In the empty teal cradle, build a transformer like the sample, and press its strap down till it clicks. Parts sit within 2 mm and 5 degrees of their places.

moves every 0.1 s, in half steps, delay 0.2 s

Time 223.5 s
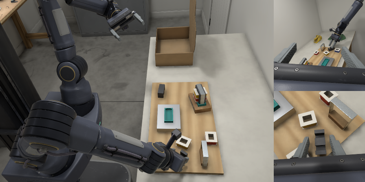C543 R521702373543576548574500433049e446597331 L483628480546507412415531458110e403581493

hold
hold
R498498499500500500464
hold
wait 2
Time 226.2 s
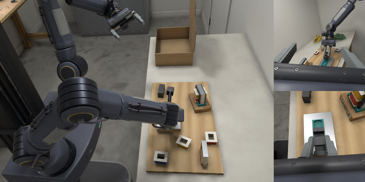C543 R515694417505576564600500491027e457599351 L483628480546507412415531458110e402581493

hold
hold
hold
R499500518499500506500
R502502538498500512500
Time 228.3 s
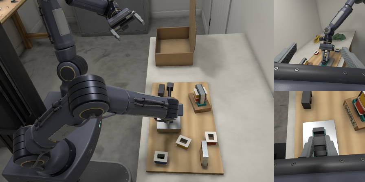C543 R515698426506576564600500491027e461602357 L483628480546507412415531458110e403581493

hold
hold
R497498496
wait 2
R497502496
R497504496
R497504496
R497504496500500500519
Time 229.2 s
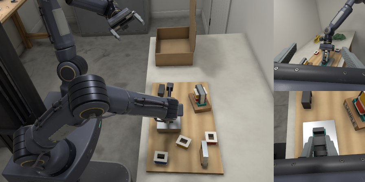C543 R515698426505576564600501491027e461602357 L483628480546507412415531458110e402581493

hold
hold
hold
hold
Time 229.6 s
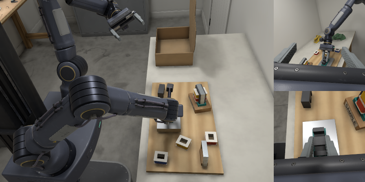C543 R515699426505576564600501491032e462603357 L483628480546507412415531458110e402581493

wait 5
R498498499
hold
hold
R498472499501500498500
R500444500501504498500
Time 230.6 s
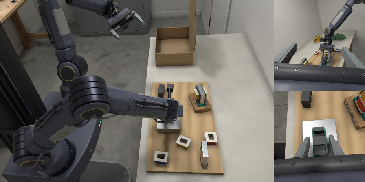C543 R515699426505577564600501491046e462603357 L483628480546507412415531458110e403581493

R506430497503510499500
R510436494504518500515
R520458488504528500500
R525480484505536498500
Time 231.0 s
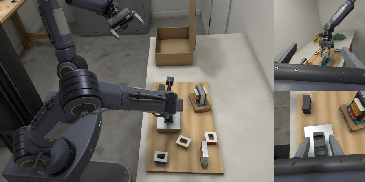C543 R516689426509576565599500486046e457598357 L483628480546507411415531458110e403581493

R528500481505540498500
R529508480504540497500
R529516480504538497500
R528518479505538496500
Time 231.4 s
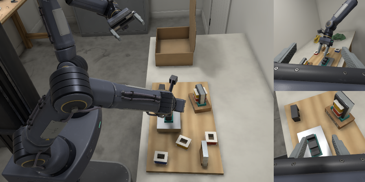C543 R522685423526573563592501462061e453594356 L483628480546507412415531458110e403581493

R528520479505538496500
R528520479504540497500
R527522476504540497500
R530520473502540496500
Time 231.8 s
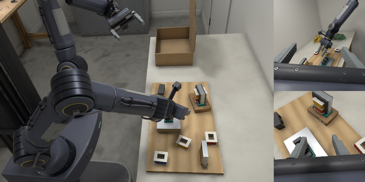C543 R528689419544571556579500438061e453595354 L483628480546507412415531458110e403581493

R530518471502538496500
R530516473502538496500
R531514469502540496500
R532510467501540498500e512508520
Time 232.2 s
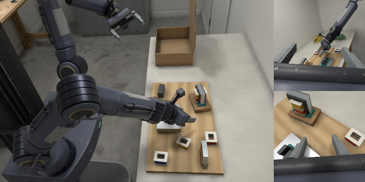C543 R535694414559569542558500419061e457598353 L483628480546507412415531458110e403581493

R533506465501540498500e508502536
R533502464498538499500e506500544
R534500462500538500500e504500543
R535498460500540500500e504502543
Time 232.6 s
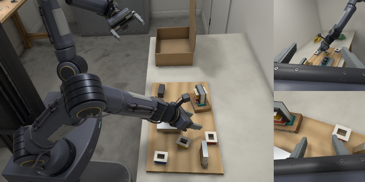C543 R542696407569568524533501406061e459600356 L483628480546507412415531458110e403581493

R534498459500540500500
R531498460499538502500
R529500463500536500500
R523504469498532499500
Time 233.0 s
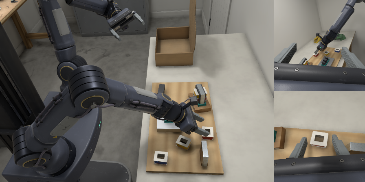C543 R550696399573569504505501400061e460601364 L483628480546507412415531458110e402581493

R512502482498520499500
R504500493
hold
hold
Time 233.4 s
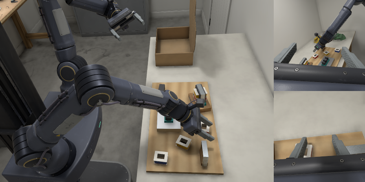C543 R554697394572569490487500401061e463604369 L483628480546507412415531458110e402581493

R496480495500502500500 L513512484504492505466
R492460486502504501500 L530526471509484509500
R479446459501512503500 L544540456512478511500
R466448429502522505500 L555550448515472515500
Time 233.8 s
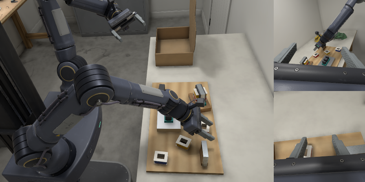C543 R554695394572569490486500401061e462604368 L485630478549510413415530456109e402581493

R457448411502530508500 L562558445515468519500
R452450404502532508500 L561558447515466519500
R452452399502534508500 L563560448515466519500
R453454402502534508500 L563560448514466521500
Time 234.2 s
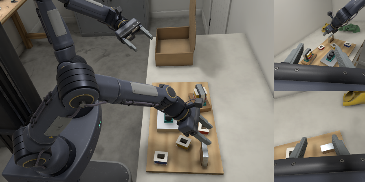C543 R548684380567572480471500404061e455596361 L497641468562523425422525443076e398582494

R460462419503528506500 L563560448513466523500
R470472443503520506500 L561558447511468522500
R483486468 L556556446511470522500
L554554447508472523500
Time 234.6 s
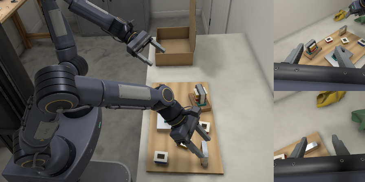C543 R539676362558575468451501413061e446590352 L510653458573539444434520428076e405581494

R496498498 L550552445508474523500
L546548445506478522500e585492448
L542548443505480523500e581490419
L546546436507480524500
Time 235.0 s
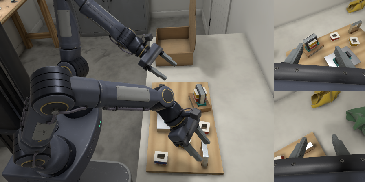C543 R538675359556576467449500414061e444589350 L522664447574554461446515417076e421580491

L550548434507478524500
L549546431505480525500
L548546428505482525500e576526427
L546546427504484527500e581536451
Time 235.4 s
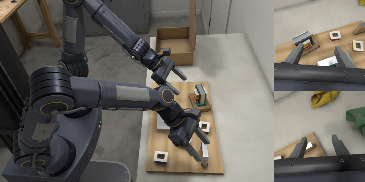C543 R538675359556576467449500414061e444589351 L532674435568568474456510411076e438579471

L545546429503484524500e584542463
L544548428502486526500e587550470
L540550435501488523500e583556472
L532556440500490521500e577562476
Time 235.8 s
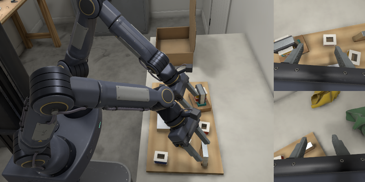C543 R538675359556576467449500414061e444589350 L542684420557580483466505406076e454585460

L524558456499492515500e563556480
L514554474500496509500e547546480
L506538489
L500518496500500500500
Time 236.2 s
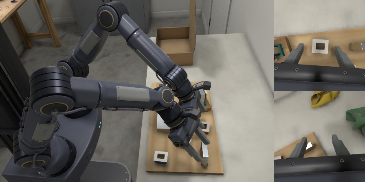C543 R538675359556576467449500414061e444589350 L549696409546588487472500404076e469597454

hold
hold
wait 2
L497498501
L496496503
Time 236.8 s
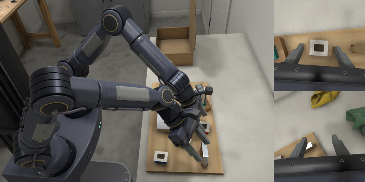C543 R538675359556576467449500414061e444589350 L550700408545588487472500404076e473600452

R499500502
hold
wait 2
L504518497500500500496
L507536495
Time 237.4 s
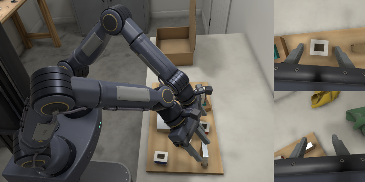C543 R538675359556576467449500414061e444589351 L550700408546588487472500404076e472600453

L505542498
L502532501
L499518502
hold
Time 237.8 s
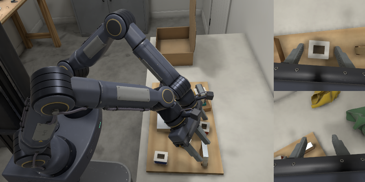C543 R538675359556576467449500414061e444589351 L551707407545588487472500404072e475603450

hold
L497498501500498500464
hold
L498498499
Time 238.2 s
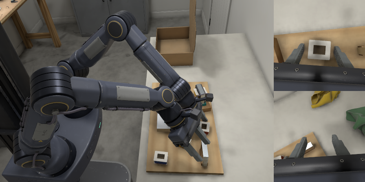C543 R538675359556576467449500414061e444589351 L551708407545588487472500404065e476605450

hold
hold
hold
L497470501
L496442503498502499500
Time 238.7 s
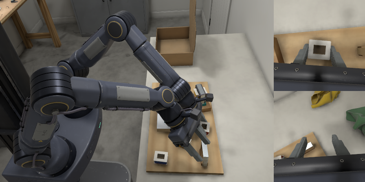C543 R538675359556576467449500414061e444589351 L551708407545588487473500404049e476605449

L490422506498510499500
L482426513500522500500
L473440520500532500500
L467464523500538500500
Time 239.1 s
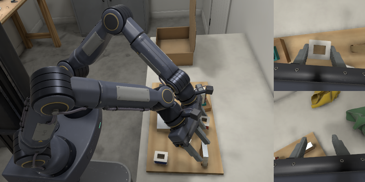C543 R538675359556576467449500414061e444589351 L550697408545588485468500405049e473601454

L464482524500540500500
L463488523500540500500
L462492525500542500500
L463496523500540500500
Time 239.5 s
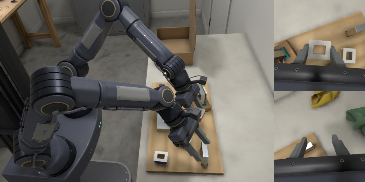C543 R538675359556576467449500414061e444589351 L543691412540588474444500417049e470597470

L464498524500540500500
L463500523500540500500e504528573
L462498525500542500500e504536577
L463498526500540500500
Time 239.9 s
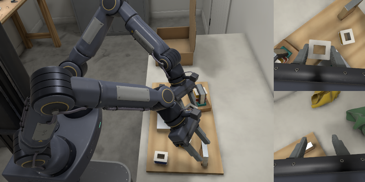C543 R538675359556576467449500414061e444589351 L536690417530588464423500436049e468599484

L462500525500540500500
L460500524500540500500e501538557
L462500525502542501500
L462500527500542500500
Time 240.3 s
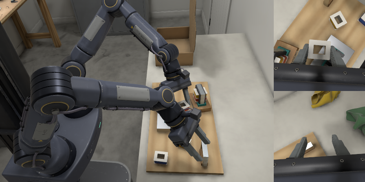C543 R538675359556576467449500414061e444589351 L528690422519588456408501461049e467605498

R498498499 L462498525500540500500
L462498525500540500500
L464498524500538500500
L468500521500532500500
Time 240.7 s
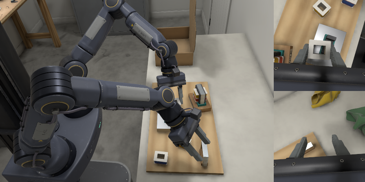C543 R538675359556576467449500414061e444589351 L521690428506588453401501489049e466611508

L479500514502520501500
hold
hold
hold
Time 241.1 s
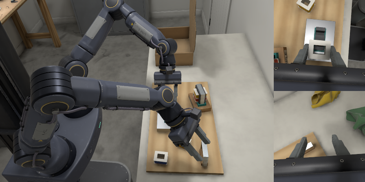C543 R538675359556576467449500414061e444589351 L516690432496588453400500509049e465614512

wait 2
L493504471486500492500e507528517
L490510447475502487500e511546526
L493514455479502489500
L497510480
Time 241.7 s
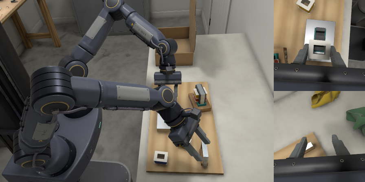C543 R538675359556576467449500414061e444589351 L516691430498587451400502509049e466616513

hold
hold
L498500499
L501500498
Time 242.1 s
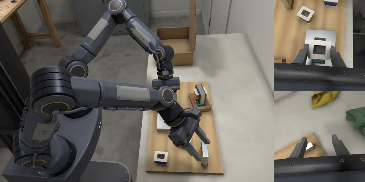C543 R538675359556576467449500414061e444589351 L515693424501582443401508509049e467621516

L501500498502500501500
L499500497505500503500
L498502499512500507500
L498504499518500510500
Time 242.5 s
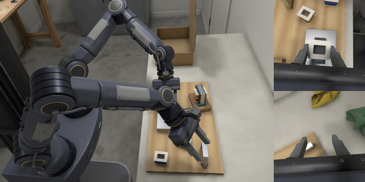C543 R538675359556576467449500414061e444589351 L515693424501582443401507509049e468621515

L498502499514500508500
hold
hold
L497516501503500499500
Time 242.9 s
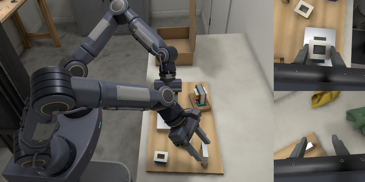C543 R538675359556576467449500414061e444589351 L515694424496587451400501510049e471619511

L496530500
L496528500
L497512501500498500519
hold
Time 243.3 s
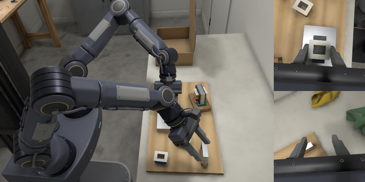C543 R538675359556576467449500414061e444589351 L515698424496588453400501510049e472620510

hold
hold
L498498499
hold
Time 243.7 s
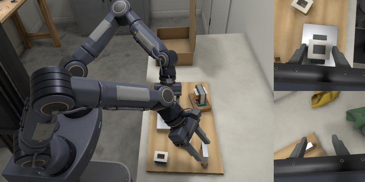C543 R538675359556576467449500414061e444589351 L515699424496588453400501509069e472621510

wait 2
R490512518500502500509 L498474499
R484528537502502501500 L500450504
R477544558503500504500 L505432525
R473552570503500506500 L509426546
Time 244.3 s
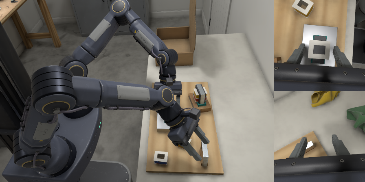C543 R537677362555576467448500414061e445589351 L515696424496588453400501509068e471620510

R470558580503500506500 L514424567
R470558580503500506500 L516432575e465492531
R471560578503500506500 L519434583e468502533
R474556573504500505500 L519436586e471502528
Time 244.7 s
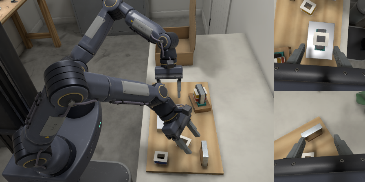C543 R532688376552579468448500414070e450592359 L517682434497588453400501509068e464615514

R477544558504500505500 L519436583e475500521
R483530541 L518436580e484510521
R490516522 L520436581e490512518
L519436586
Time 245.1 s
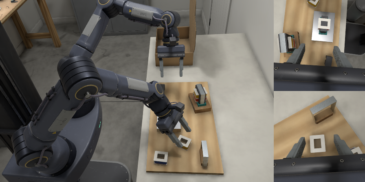C543 R527698390549582470448500415070e455596368 L522669452497588453400501509068e457614520

L518438580
L516440575
L514452562502502501500
L509464546
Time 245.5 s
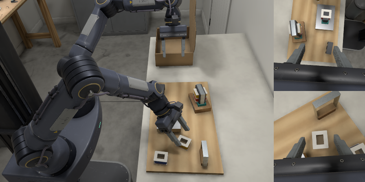C543 R527700392549582470448500415070e456597370 L526656469497588453400501509068e454615522

L504480522
hold
hold
hold
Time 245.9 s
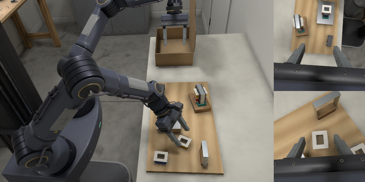C543 R527700392549582470448500414070e456597370 L528649478496588453400500510068e455615522

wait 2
R497498496 L497500496
hold
L497498496
hold
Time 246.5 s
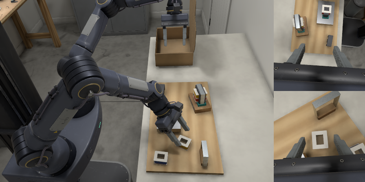C543 R527700392549582470448500414070e456597370 L528650478496588453400500510068e455615521

hold
R503518495502500501496
R507536492
R506542494
R501532498
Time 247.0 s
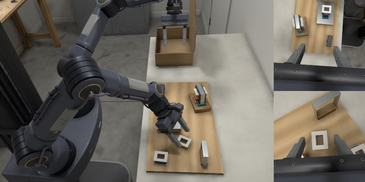C543 R527702391549582471448500414070e457598370 L528650477496588453400500510068e455615521

R496520498500498500500
hold
hold
R498498499500500500464
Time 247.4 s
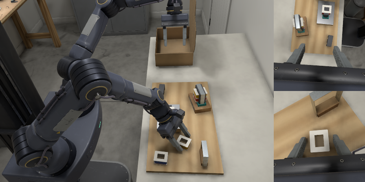C543 R528708391549583471449500414066e460601372 L528650478496588453400500510068e455615521

hold
hold
hold
hold
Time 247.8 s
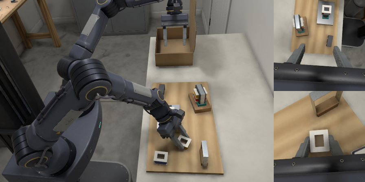C543 R528708391548583471449500414043e460602372 L528650477496588453400500510068e455615521

hold
R498474499
R497448501
R494426506501498498500
R486422517501492498500
R474436543500484500500
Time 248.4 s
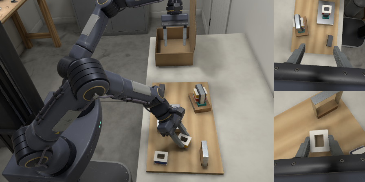C543 R528703391548583471449500414043e458599370 L528650477496588453400500510068e455615521

R462456566500476500500
R451476585500468500500e474482522
R445490593500466500500
R445498593500466500500
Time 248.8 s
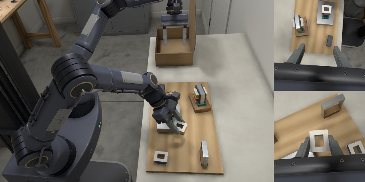C543 R523691399551582476458500409043e451593368 L528650477496588453400500510068e455615521

R451500587500468500500
R457500575500472500500
R467498553500480500500
R481498526502488501500
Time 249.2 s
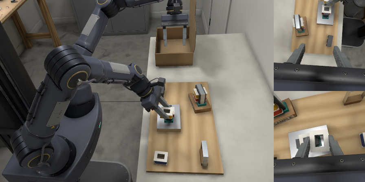C543 R513690418556582489481500402043e447591374 L528650477496588453400500510068e455615521

hold
hold
R518502496
R536504497
